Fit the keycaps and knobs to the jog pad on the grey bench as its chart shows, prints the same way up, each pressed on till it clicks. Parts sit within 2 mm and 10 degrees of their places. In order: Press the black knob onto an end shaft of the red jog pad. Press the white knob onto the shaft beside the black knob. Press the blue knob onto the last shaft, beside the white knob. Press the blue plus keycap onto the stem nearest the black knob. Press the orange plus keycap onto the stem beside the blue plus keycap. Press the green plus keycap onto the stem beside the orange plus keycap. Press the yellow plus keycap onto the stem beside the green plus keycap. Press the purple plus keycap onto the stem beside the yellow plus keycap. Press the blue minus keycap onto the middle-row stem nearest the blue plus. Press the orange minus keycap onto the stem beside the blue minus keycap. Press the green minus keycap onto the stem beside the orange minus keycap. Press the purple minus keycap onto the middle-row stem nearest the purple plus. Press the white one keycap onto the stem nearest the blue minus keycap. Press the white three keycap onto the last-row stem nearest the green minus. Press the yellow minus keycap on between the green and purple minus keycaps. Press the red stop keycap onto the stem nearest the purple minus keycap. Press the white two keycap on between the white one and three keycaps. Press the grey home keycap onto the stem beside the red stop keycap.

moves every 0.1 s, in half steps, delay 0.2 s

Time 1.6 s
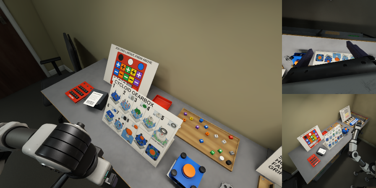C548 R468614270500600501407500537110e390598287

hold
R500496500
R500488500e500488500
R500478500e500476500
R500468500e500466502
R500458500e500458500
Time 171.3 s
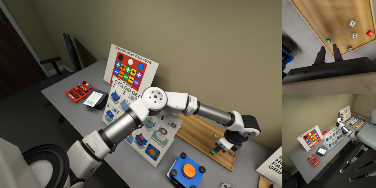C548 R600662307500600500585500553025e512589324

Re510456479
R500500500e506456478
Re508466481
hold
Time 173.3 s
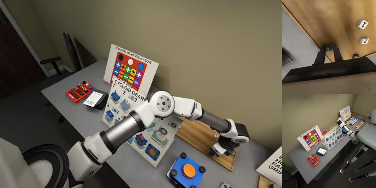C548 R601677307500600500584500554025e516587319

hold
hold
hold
hold
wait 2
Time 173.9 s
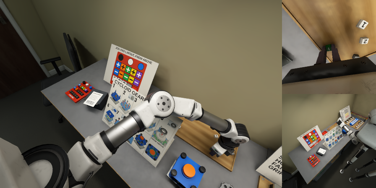C548 R601677307500600500584500554017e516587319

hold
R498474502
R496448506
R480422526
R460414549
R442418574e429454555
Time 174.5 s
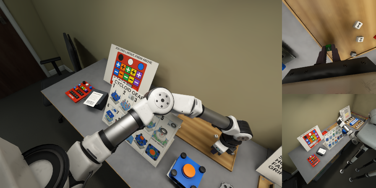C548 R599668309500600500584500554017e513581321

R431430585e417464560
R424442592500498500500e415478561
R420450594e413482555
R416456594500498502500e410494553
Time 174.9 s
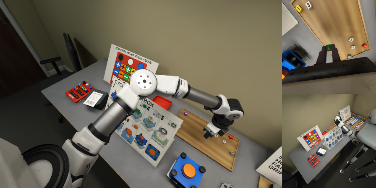C548 R585652326501600500584499554017e497572332

R414458594500496502500e410498547
R414462594e408510545
R412464593500496500500e409508537
R410466591500496500500
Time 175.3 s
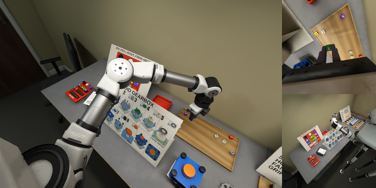C548 R567643345500600500583500556017e477572343

R409466589500496500500
R407464587500494500500e416508519
R405466585500494500500e419510516
R401468584500494502500e423500506
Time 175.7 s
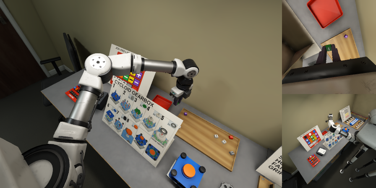C548 R548636364501600500581499559017e458571348

R401468580500494502500
R398468576500494500500
R394468572500494500500
R390470568500494500500
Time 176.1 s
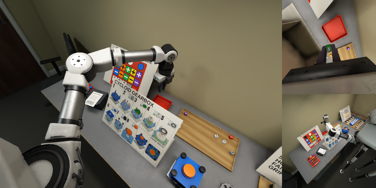C548 R527629382500600500578500562017e442571348

R388474565500494500500
R385478561500494500500
R381482555500494502500
R380488551500494502500
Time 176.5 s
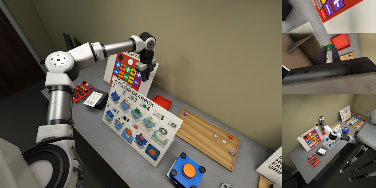C548 R503623396501600500575500566017e427569345

R378494546500494500500
R374502542500494500500
R373508536500494500500
R373516530500494502500
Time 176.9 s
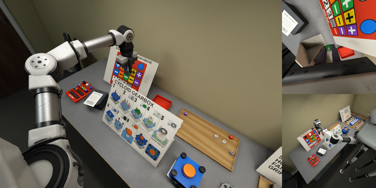C548 R477622406501600500572500569017e414569341

R374524526502494502500
R374532522502494500500
R376538518500494500500
R376546516500494500500
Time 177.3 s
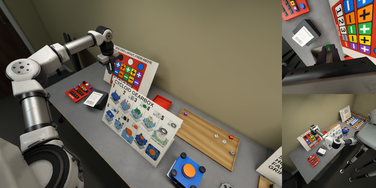C548 R451626412500600500570500572017e401572335

R379550512500494502500
R381554509
R383558509500496500500
R385566507
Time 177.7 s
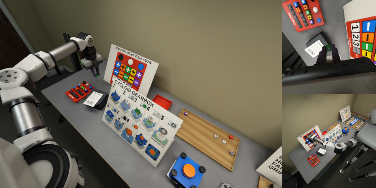C548 R425637414500600500567500574017e391578330

R389568503502496500500
R398568502
R410566501
R428564500
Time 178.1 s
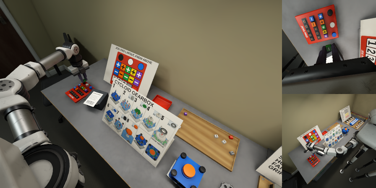C548 R401651416500600500565500576017e384586326

R446558500
R468548499
R484538499
R496526500
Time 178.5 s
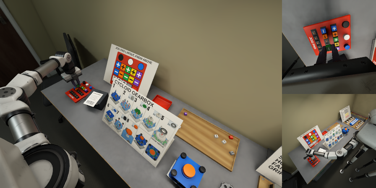C548 R389663416500600500565500576017e381594326

R498518500500498500500
hold
hold
hold
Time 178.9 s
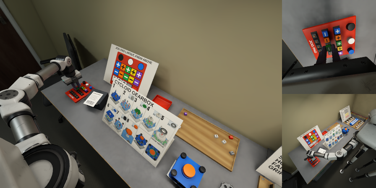C548 R389667416500600500564500576017e381596326

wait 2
R500508498
R500516496
R498520498
R498516500
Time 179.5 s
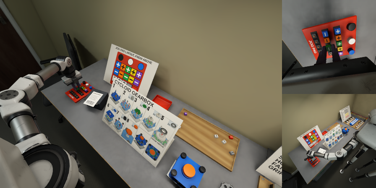C548 R389669415500600500564500577017e381596325

R500514500
R502516500
R500520500
R500522500
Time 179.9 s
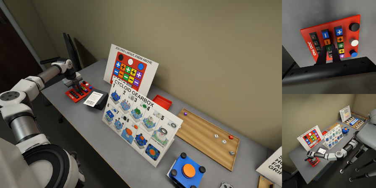C548 R388672415500600500564500577017e381598326

R500524500
R502520500
R502508500
R502496500498502500500
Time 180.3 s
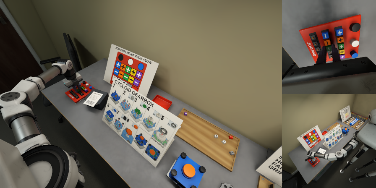C548 R388672415500600501564500577017e381598326

R502494500
R502492500500500500500
hold
hold
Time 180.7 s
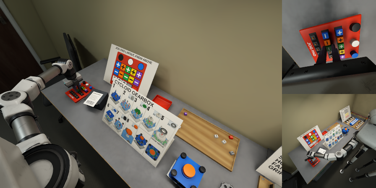C548 R388672415500600500565500576017e381598326

hold
R500496500
R500498500500500500510
R500498500500500500508
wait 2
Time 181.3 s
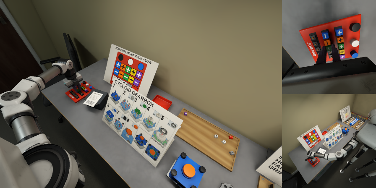C548 R389672415500600500564500576017e381598326

R500496498
R500474500
R506446500500502500500
R534424507500506500500
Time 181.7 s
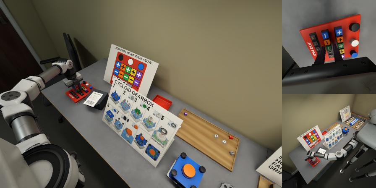C548 R389671415500600500565500576025e381597326

R565416511500512500500
R591418515500522500500
R601428514500528500500
R608438511498534500500
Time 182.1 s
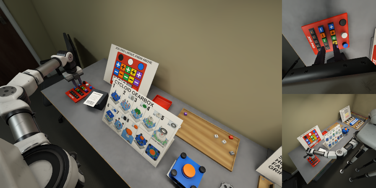C548 R398655417500600500569500572025e385588328

R608446509500540500500
R608452505500544498500
R608456503500546498500
R607460496500548500500
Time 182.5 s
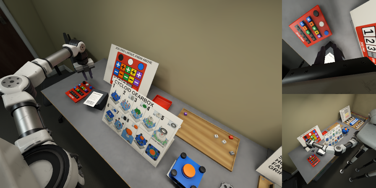C548 R420642419499600500586500551025e393582333

R607464492500550500500
R605470486500552500500
R606474482500552500500
R604478474500552500500
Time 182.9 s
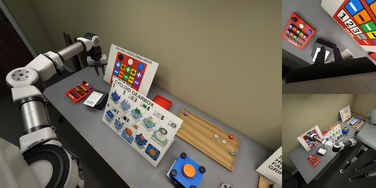C548 R443634418500600500598500518025e401578338

R605484468500552498500
R603490462500554498500
R602494458500554500500
R600498456500552500500
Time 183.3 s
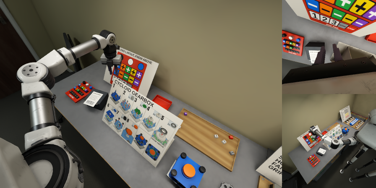C548 R465630412500600500598500479025e409577342

R600504454500552500500e539510519
R600508452500552498500
R602512450498550498500
R602514450498548500500
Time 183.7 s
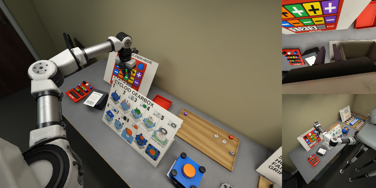C548 R487630402499600500582501443025e417578345

R604516452500548500500
R604518454500548498500
R604520456500546498500
R606522458500544500500
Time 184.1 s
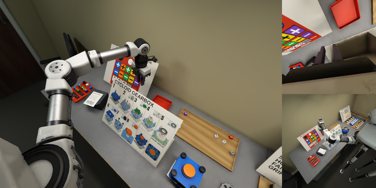C548 R508633391500600500557500418025e430580349

R610522459500544500500
R611524461500542500500
R611526463500540498500
R613528463500538498500
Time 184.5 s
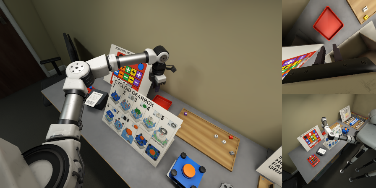C548 R531638382499600499527500404025e448583352

R615530463500534500500
R617532465500530500500
R615534467502526498500
R605536470502518498500
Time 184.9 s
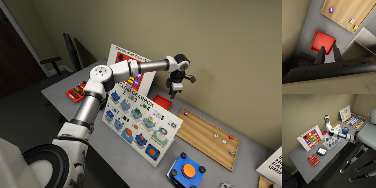C548 R555643374499600499501499400025e471588349

R588534477500510498500
R559534487500504500500
R531532494
R510524499
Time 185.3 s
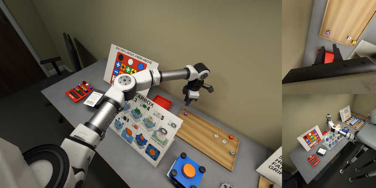C548 R576651368500600499488499401025e490593342

R502516500
hold
hold
hold
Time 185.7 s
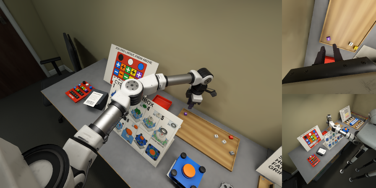C548 R578655368499600499488499401025e492595341

hold
R500500500e498482498
Re500470496
R500500498500502500500e505460492
Re507458489
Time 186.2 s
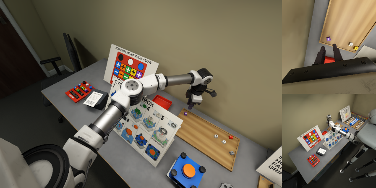C548 R578655368500600500489500401025e492592341

Re509460487
Re509464487
Re511464485
hold
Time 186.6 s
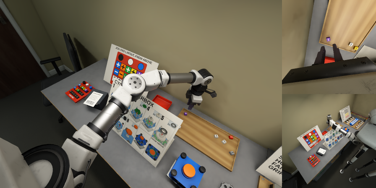C548 R578655368500600500488500401025e494584338

hold
hold
R502518500
R502536500
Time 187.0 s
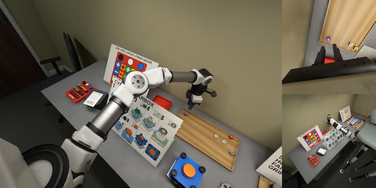C548 R578655368500600499488499401025e495581337

R502554500500498500500
R500562500
R500562500
R500558500502500498500
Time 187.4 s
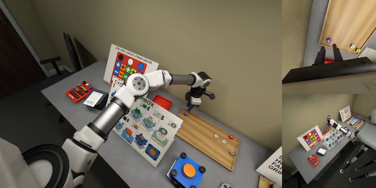C548 R579664368500600499489499401025e496587338

R500546500e508518501
R500536502
R502520500
R500510500
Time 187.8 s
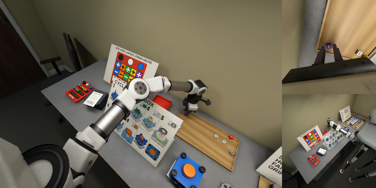C548 R579675368500600500489500401025e497592338

hold
hold
R500500500500500500484
hold
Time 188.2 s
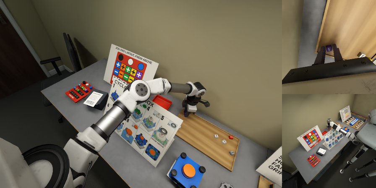C548 R579677368500600500489500401025e497592338

hold
hold
hold
hold
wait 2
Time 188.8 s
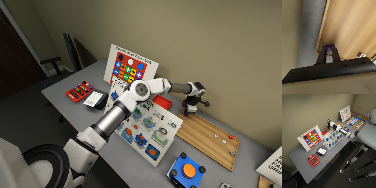C548 R579677368500600500489500401017e497592338

R498474500
R494446502
R471416510
R445404516500502500500
R418404524498504500500e413430529
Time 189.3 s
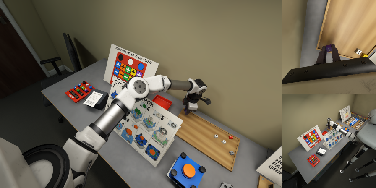C548 R576667369501600501489501401017e493585339

R404412526498506502500e399440528
R393422532498506502500e389460529
R389430533500506500500e384476527
R383436537500508500500e380492525
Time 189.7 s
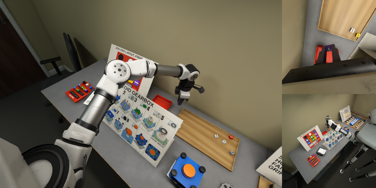C548 R557648374500600500485500401017e473572345

R381440539500510500500e384496517
R380446541498510502500e389508511
R380448541500510502500e397508504
R380452545500512500500e402494492
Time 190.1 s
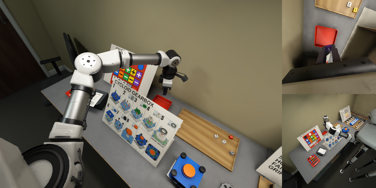C548 R533636382501600500479501402017e448571348

R380456547500512500500e413486485
R382460549498514502500
R383464553500514502500
R383472557500516500500
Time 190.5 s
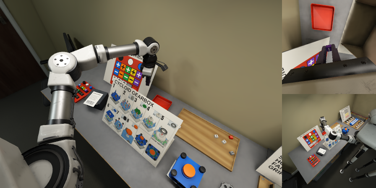C548 R508626392500600500470500405017e429570346

R381478557500516500500
R379490555500518500500
R377500552502518500500
R376512544502518500500
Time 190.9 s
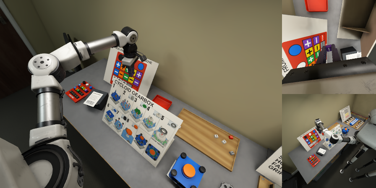C548 R483621404501600500458500409017e416570342

R373520534500518502500
R372528522500516502500
R373532512500514500500
R371536504500514500500
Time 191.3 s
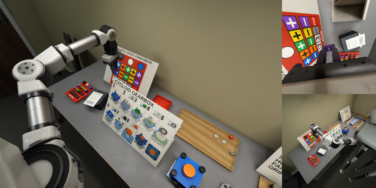C548 R456625411500600500447500415017e403574338

R372540500500512500500
R374546496500510500500
R376550492502508502500
R381558489502508502500
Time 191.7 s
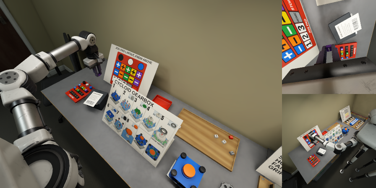C548 R429634412501600500439500420017e389580330

R387566487500506500500
R401576488
R419580490500502500500
R442580491
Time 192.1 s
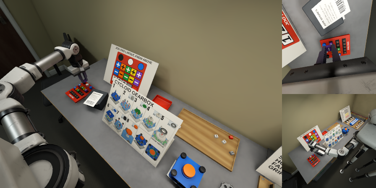C548 R405647409501600500436500423017e379587322

R464572495
R484560499
R494546500
R498530500
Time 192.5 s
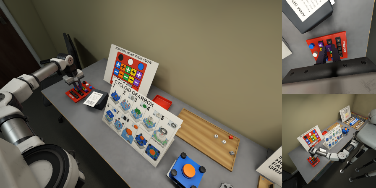C548 R396663408501600500435500424017e376595320

R500518500
hold
hold
hold
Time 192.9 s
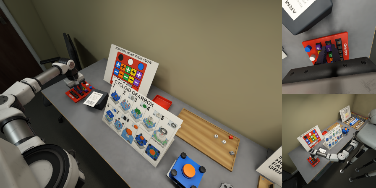C548 R396667408500600500435500424017e376597320

hold
R500500500
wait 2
R500508502
R502516502
R502518502
R500516500
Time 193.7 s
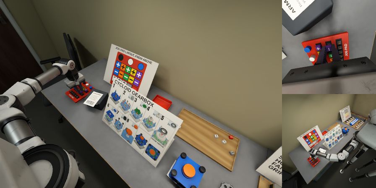C548 R396669408501600500435500424017e377598320

R500516500
R500518500
R500520500
R500522500
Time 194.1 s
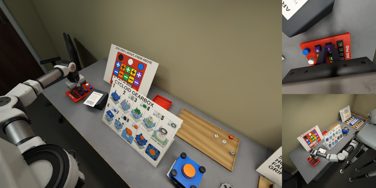C548 R396672409501600500435500424017e377600321

R500524500500500502500
R500520500
R500508500
R500496500
